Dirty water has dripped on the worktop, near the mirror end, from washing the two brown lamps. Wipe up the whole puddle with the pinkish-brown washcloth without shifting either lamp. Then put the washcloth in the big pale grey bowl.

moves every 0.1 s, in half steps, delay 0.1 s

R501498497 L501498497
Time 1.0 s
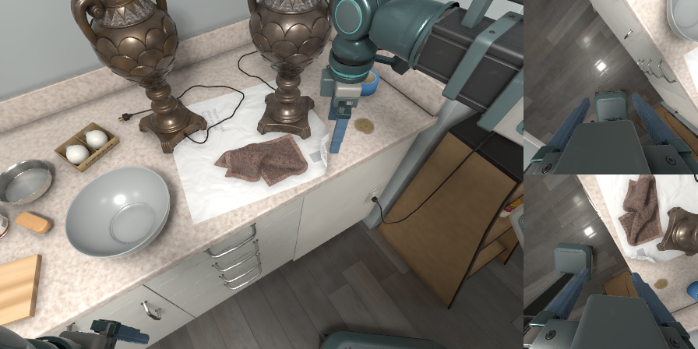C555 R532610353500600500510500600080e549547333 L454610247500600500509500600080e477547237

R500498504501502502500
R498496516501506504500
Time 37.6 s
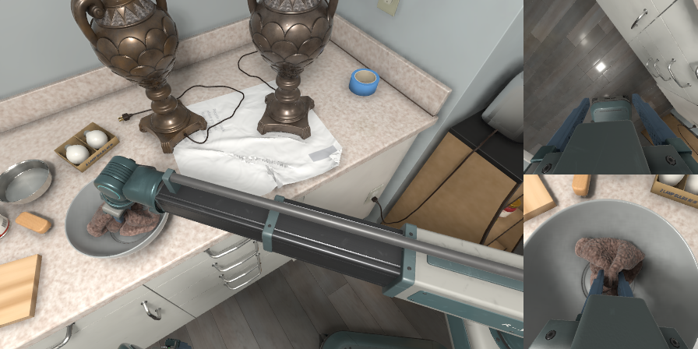C555 R402664334458590514532500595036e453607317 L454670247500600500509500600080e477607237

R502496499500498500532
R502496499500500500500
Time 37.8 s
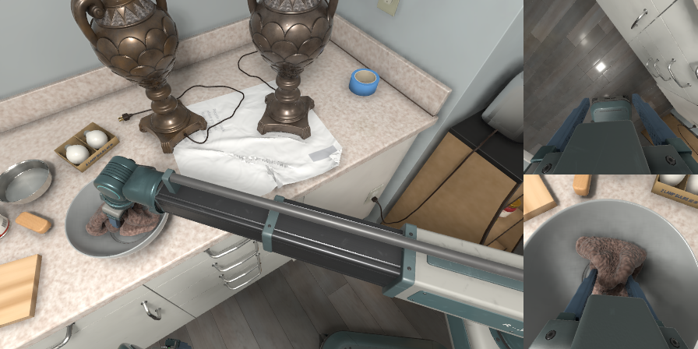C555 R402664334458590514532500595056e453607317 L454670247500600500509500600080e477607237

hold
hold
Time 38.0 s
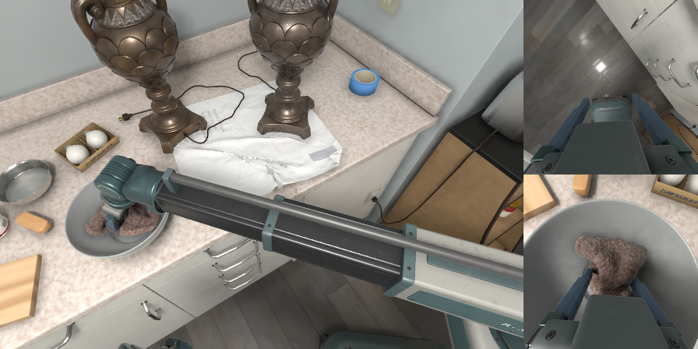C555 R402664334458590514532500595068e453607317 L454670247500600500509500600080e477607237

hold
hold
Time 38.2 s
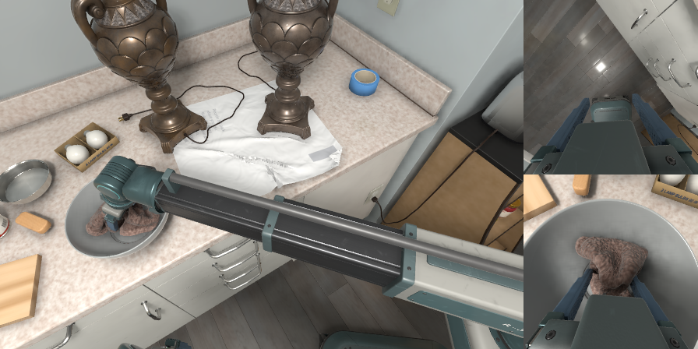C555 R402664334458590514532500595068e453607317 L454670247500600500509500600080e477607237

hold
R502494499
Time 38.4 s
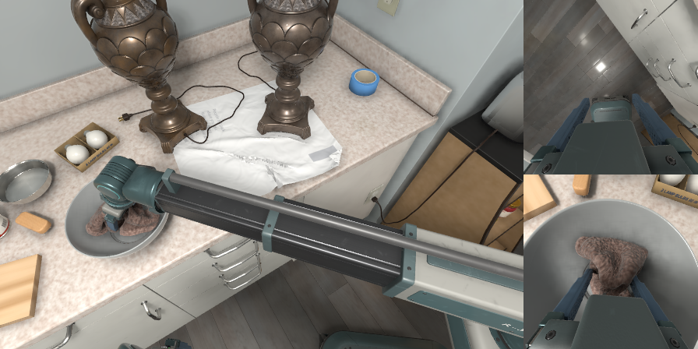C555 R402664334458590514532500595068e453607317 L454670247500600500509500600080e477607237

R502488499e500492500 L502488499e500492500
R502474499e498478501 L502474499e500478500
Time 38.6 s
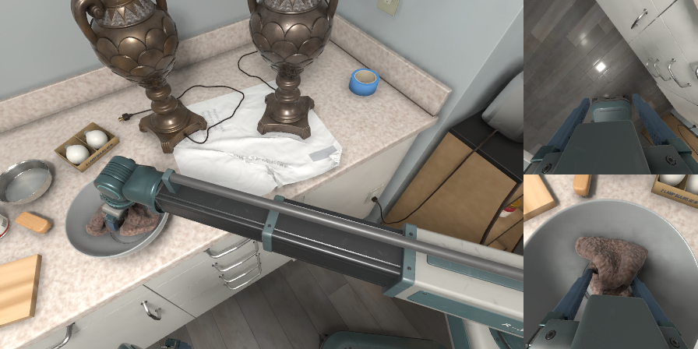C555 R402664334458590514532500595068e453607317 L454670247500600500509500600080e477607237

R502458499e500464500 L504458499e500464500
R504446499e504456499 L504446499e500456500
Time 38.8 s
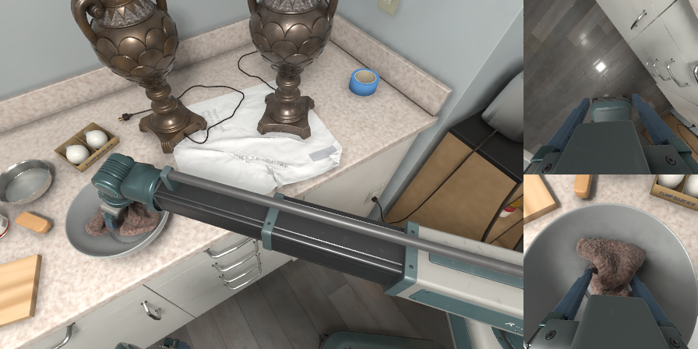C555 R402660334458590514532500595068e453603317 L454666247500600500509500600080e477603237

R504436499e507454497 L502436499e500454500
R502436499e506454498 L501438497e497454499
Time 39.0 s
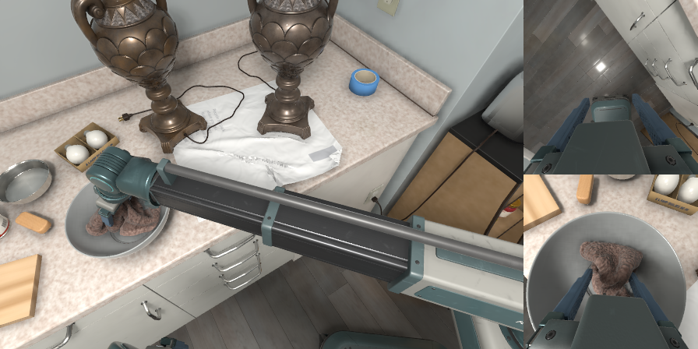C555 R402656334458590514532500595068e453600317 L454662247500600500509500600080e477600237

R501440497e501454497 L501438497e497454499
R501440497e499454498 L501438497e500454500
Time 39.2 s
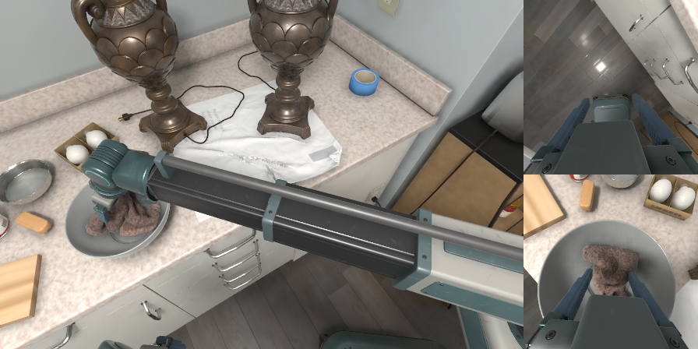C555 R402649334457589515532500595068e454593316 L454656247500600500509500600080e477593237

R501440497e499454498 L502436499e498454501
R502440499e500454500 L502436499e498454501
